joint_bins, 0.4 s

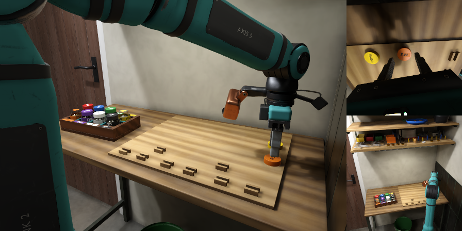R joints 31 -3 111 0 71 -126, 538 -283 57, 0 0 -100, -100 -10 0, 55. Camera -65 -295 331, 84 44 -31, 46 -89 -2

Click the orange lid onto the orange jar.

128 130 135 128 118 128 127
